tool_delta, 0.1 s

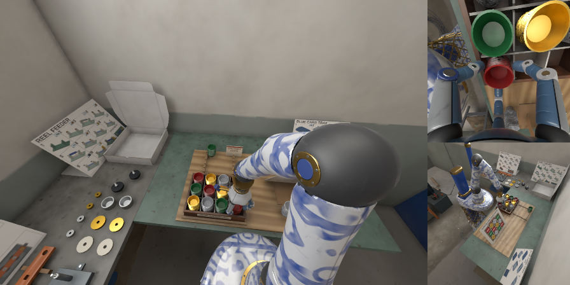R 100 660 301, -1 100 0, 68 1 73, 56, tips 0 -37 147, 31 18 146, -31 17 146. Base. Camera 1567, 0 68 73, 100 0 0

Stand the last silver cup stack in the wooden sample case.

R500500494500500500502t500500500i500500500m499500500 B500500500
